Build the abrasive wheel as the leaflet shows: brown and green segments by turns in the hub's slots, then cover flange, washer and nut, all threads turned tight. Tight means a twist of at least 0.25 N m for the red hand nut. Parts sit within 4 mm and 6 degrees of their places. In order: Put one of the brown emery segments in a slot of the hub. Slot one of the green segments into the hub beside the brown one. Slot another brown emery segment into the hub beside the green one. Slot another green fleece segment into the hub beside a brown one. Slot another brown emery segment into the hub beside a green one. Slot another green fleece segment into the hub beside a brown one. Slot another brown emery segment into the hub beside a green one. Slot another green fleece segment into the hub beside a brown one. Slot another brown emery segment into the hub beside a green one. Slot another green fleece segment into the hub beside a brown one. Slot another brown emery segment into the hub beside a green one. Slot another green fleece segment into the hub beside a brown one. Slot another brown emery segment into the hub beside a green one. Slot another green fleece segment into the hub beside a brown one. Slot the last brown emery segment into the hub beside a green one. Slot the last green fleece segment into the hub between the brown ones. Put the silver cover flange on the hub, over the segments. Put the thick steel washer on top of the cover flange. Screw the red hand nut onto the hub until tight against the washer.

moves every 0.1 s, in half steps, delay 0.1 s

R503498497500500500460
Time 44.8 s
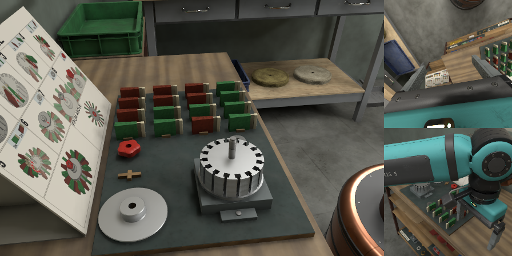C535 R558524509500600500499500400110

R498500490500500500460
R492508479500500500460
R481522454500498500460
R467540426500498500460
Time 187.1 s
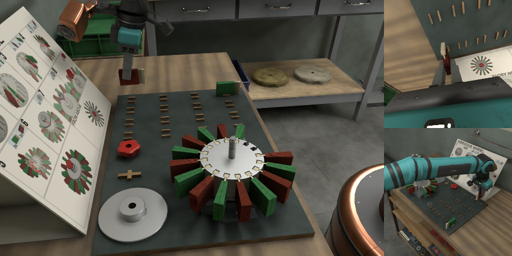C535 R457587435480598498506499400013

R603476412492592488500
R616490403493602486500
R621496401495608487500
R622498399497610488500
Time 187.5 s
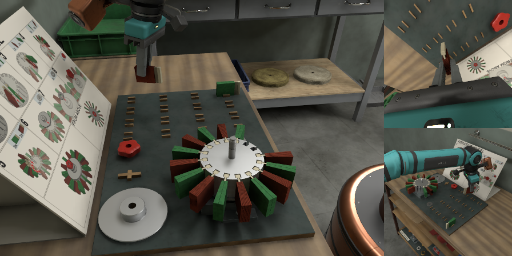C535 R472582423486599502461496408013

R623498397500610489500
R623496397502610490500
R623496397506610492500
R623498397508612493500
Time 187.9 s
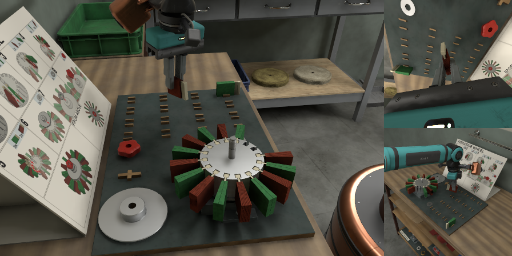C535 R491582406494600507415499448013

R622498399510612493500
R622498399511610494500
R620500403513606495500
R614502406512602497500
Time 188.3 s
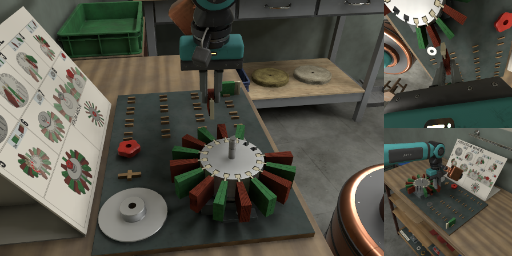C535 R510581390503599512400502507013

R598502419512586497500
R573502439510566498500
R548502460507542499500
R525500478503522499500
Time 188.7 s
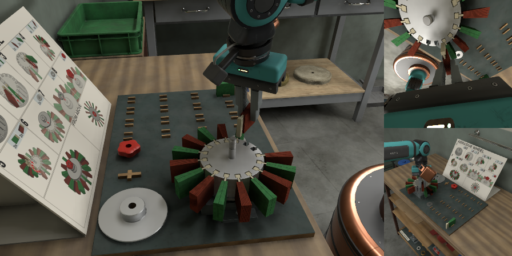C535 R526582376511598516416500554013

hold
hold
hold
hold
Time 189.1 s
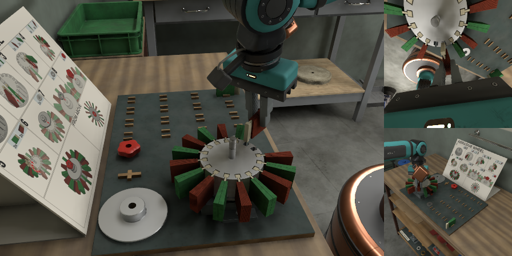C535 R529582373513598516422500562013

hold
hold
R502496505
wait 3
R502498501
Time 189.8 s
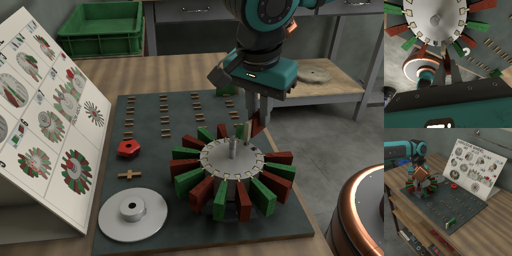C535 R529582374513598516422500562013

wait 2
R502502501
R502506501
R502512501
R501518503
R501528503
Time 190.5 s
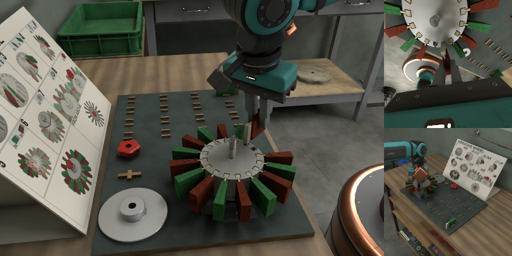C535 R529584374513598516422500562013

R501536503
R502542501
R502542501
R502534501
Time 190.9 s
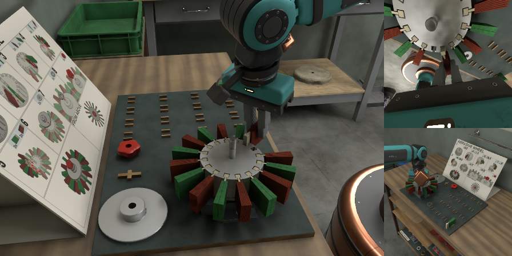C535 R529590374513598516422500562013

R502524501
R502512501
hold
hold
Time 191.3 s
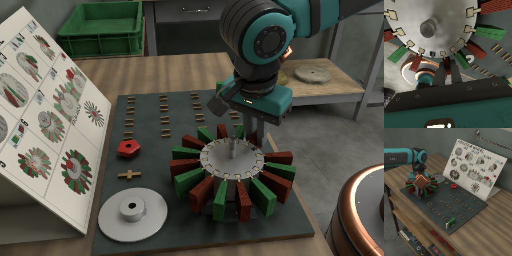C535 R529594374513598516422500562013

hold
hold
R502498501500500500510
R502498501500500500509
hold
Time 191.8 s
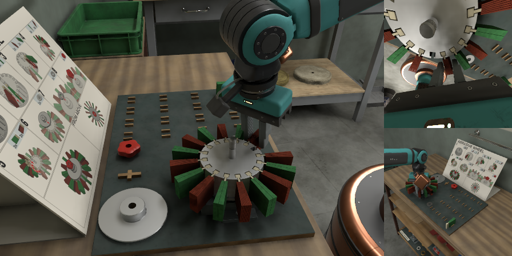C535 R529594374513598516422500562023

hold
R502486501
R502464501
R501450503
R502448505500498500500
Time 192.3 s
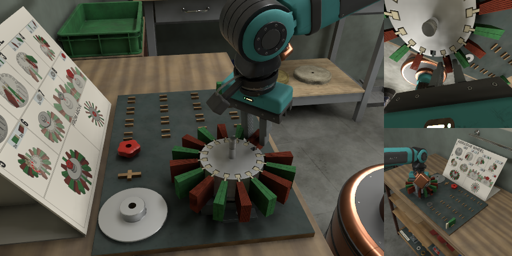C535 R529592374513598516422500562022

R500460515498488499500
R497476531495472498500
R493488554489450495500
R491496579485426493500
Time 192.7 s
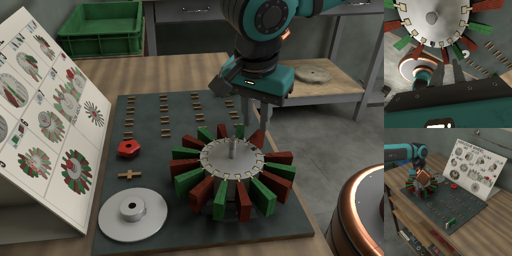C535 R528586376512598516417502555022

R489500598484410493500
R486504610484398493500
R486506614483394494500
R485510616485392495500
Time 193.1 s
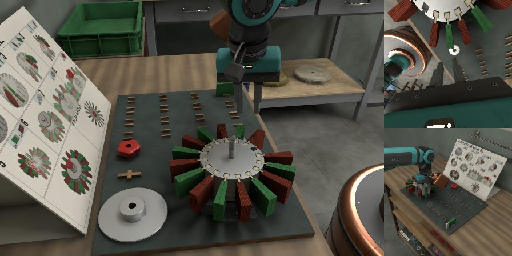C535 R526587391510599512401509509022

R485512616484392497500
R485516616486390498500
R485518616487390499500
R487518617488390501500
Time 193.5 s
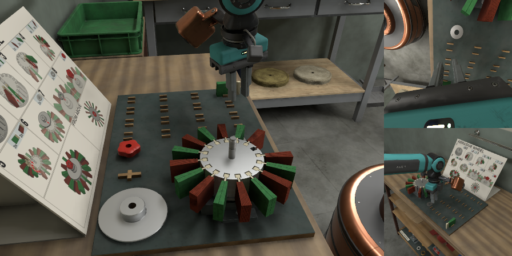C535 R523589412507600507418509443022

R486518614488390501500
R486516614488390501500
R485516612490392502500
R488514606491398505500
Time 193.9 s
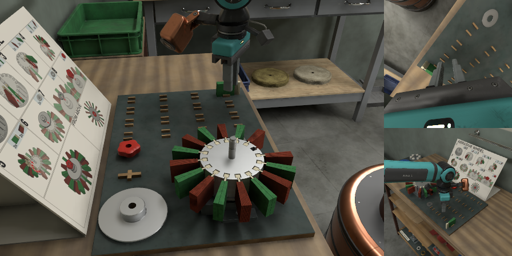C535 R521593430503600503466504406022

R490510590493414506500
R494506567496434505500
R496504544498458504500
R498500523499478502500
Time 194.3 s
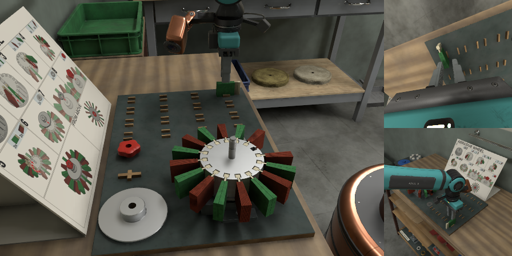C535 R520594442500600500504500400022

R500498509500490500500
hold
hold
hold
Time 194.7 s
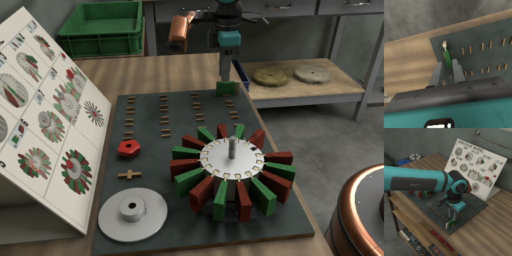C535 R519594444500600500511500401022

hold
hold
R502498496
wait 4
R503512499
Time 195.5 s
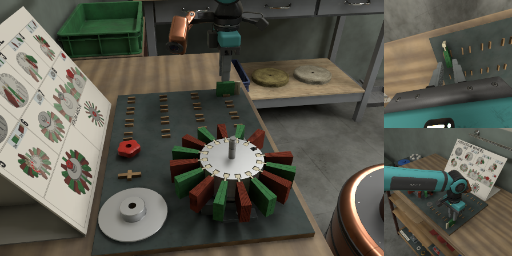C535 R519594444500600500511500401022

R503526499
R503538499
R501538498
R501530498
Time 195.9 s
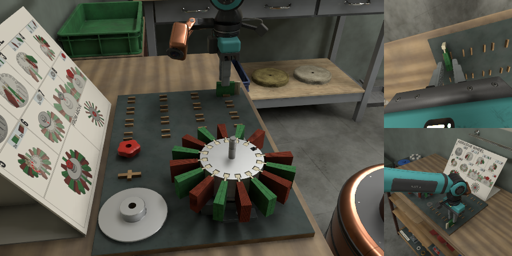C535 R519599444500600500511500401022

R503520499
hold
hold
hold
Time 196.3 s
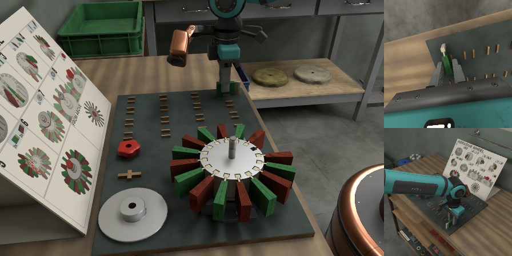C535 R519602444500600500511500401022

hold
R500498500500500500478
hold
hold
hold
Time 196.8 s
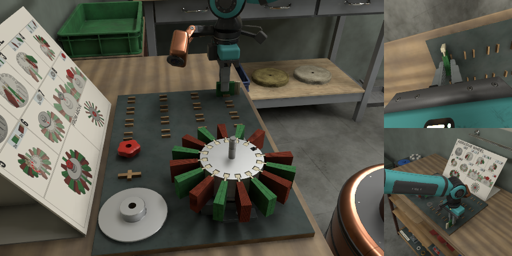C535 R519602444500600500511500401013

R503488499
R503470499
R502440495500504500500
R503410488500510500500
R509398471500528500500
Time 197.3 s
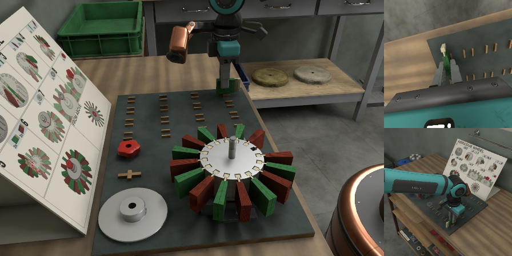C535 R519599444500600500510500401013

R512404448500552500500
R517428422500578500500
R520456402500598500500
R524478388500610500500
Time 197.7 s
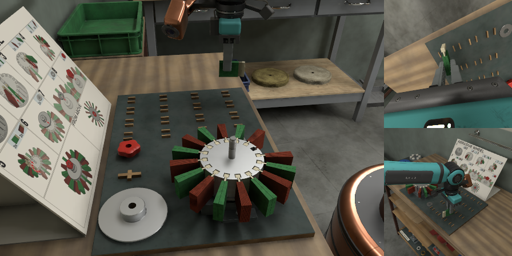C535 R521583435500600500480500402013

R524492382500618500500
R525496380500622500500
R527498381500622500500
R526498382499622502500
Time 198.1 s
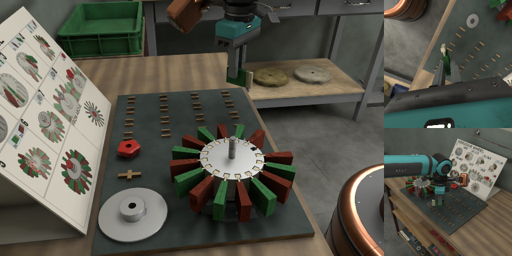C535 R524582416500600501424500435013

R526498382500622500500
R525498380498622499500
R525496380498622499500
R525498380498622499500
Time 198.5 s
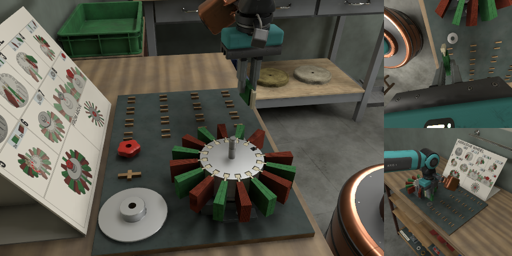C535 R528582400500600501401500488013

R524498382498624499500
R525500384498620499500
R523500390498614499500
R520502406498596499500
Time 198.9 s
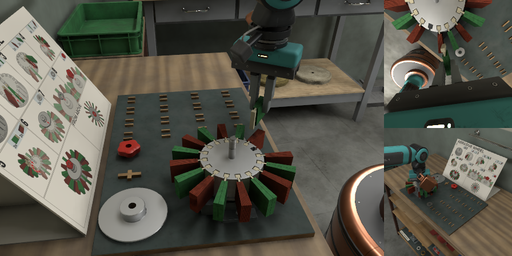C535 R531582381500600501415499553013

R516502430498572499500
R511502457498546499500
R505498478498526499500
hold
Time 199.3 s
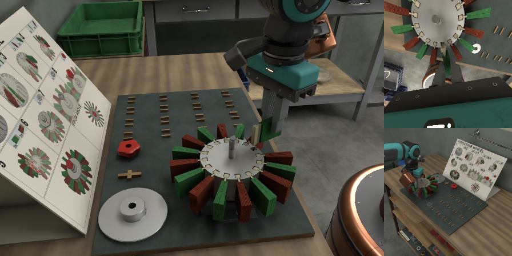C535 R534583368500600501448499585013

hold
hold
R502498501
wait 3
R503498503
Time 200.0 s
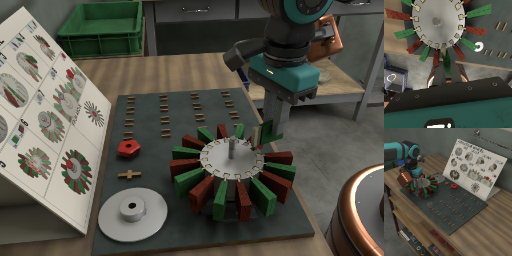C535 R534583367500600500452500588013

hold
hold
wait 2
R502502501
R502506501
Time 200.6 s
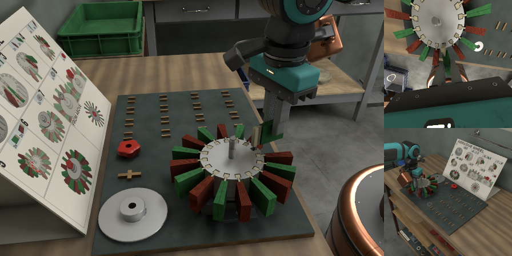C535 R534583367500600500452500588013

R502512501
R502516501
R502526501
R502536501
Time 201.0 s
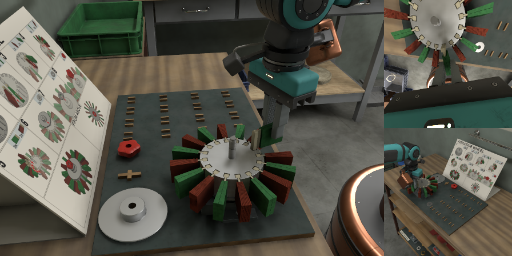C535 R534585367500600500452500588013

R502542501
R502542501
R502534501
R502526501
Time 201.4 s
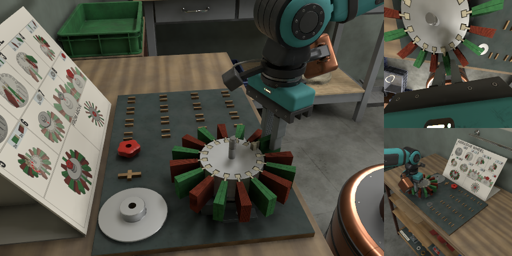C535 R534592367501600500452500588013

hold
hold
hold
hold
R502498501500500500510
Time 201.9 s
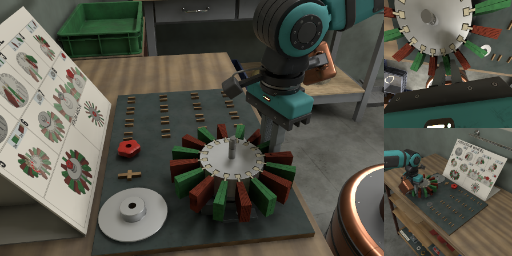C535 R534594367500600500452500588013

R502498501500500500509
hold
hold
R502494501
R502486501
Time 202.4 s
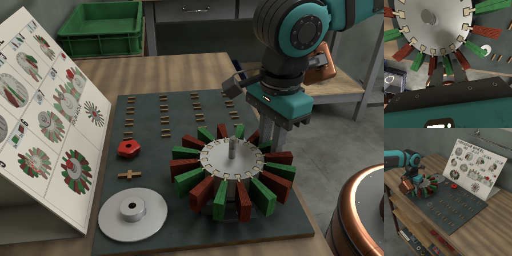C535 R534594367500600500452500588022

R502472501
R502454501
R492438499500494500500
R475428491500486500500
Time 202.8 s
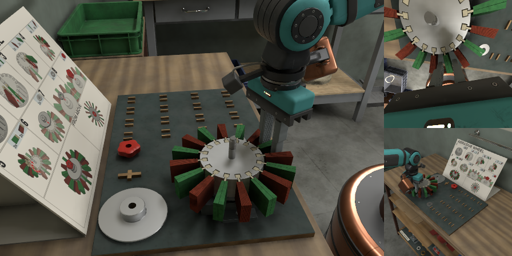C535 R534590367500600500452500588022

R448428479500472500500
R417436465500458500500
R390452453500446500500
R373468445499438502500
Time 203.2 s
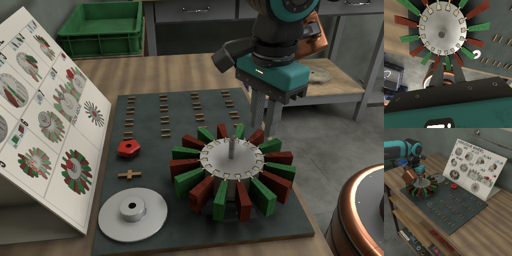C535 R525579363501600500439500579022

R366484442499434502500
R362496441499432502500
R362516441499432502500
R362540441499432502500
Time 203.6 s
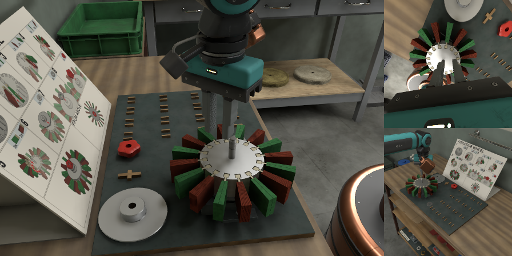C535 R506576355501600500417500556022

R365568444499432502500
R371588446499436502500
R389592455499446502500
R417578465499460502500
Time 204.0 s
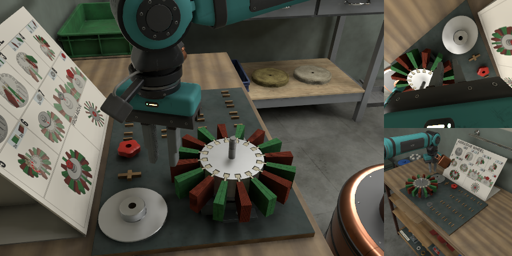C535 R484585346501600501402501521022

R449552477499474502500
R474528489499486502500
hold
hold
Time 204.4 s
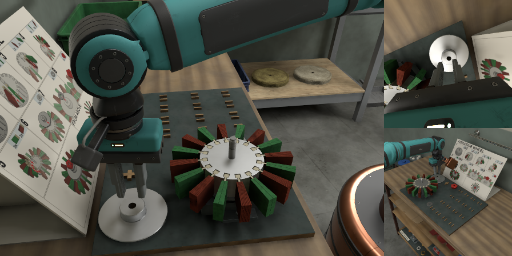C535 R473596341501600500400501503022

hold
hold
hold
R502506501500500500534
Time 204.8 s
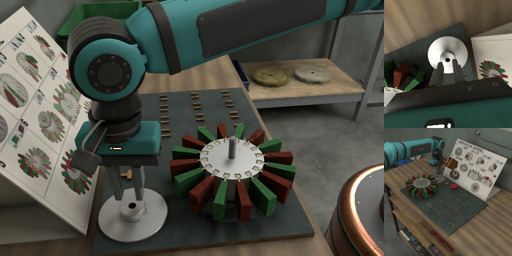C535 R473596341500600500400500502022

R504514502
R504524502
R502526501
R502528501
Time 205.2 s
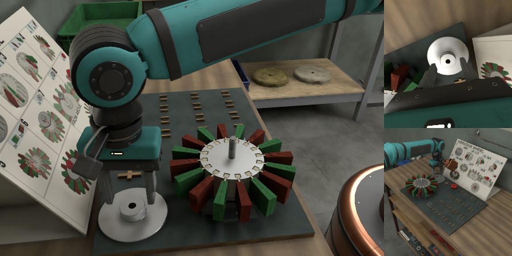C535 R473599341500600500400500502056

R502530501
R502524501
R501516503
R501508503
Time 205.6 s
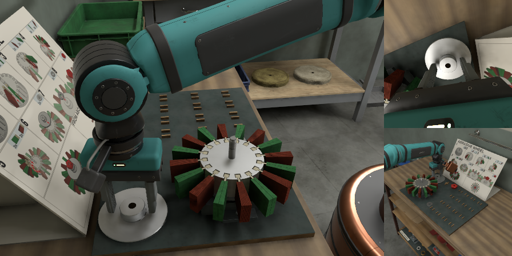C535 R473604341500600500400500502056

hold
hold
hold
hold
R502496501499500502460
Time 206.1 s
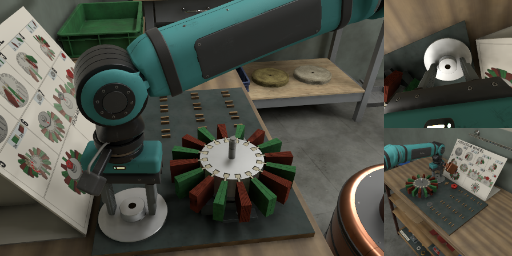C535 R473605341500600500400500502056

R502496501499500502460
R502496501500500500460
R504496502500500500490
R502486501500500500490
R504468502500500500490
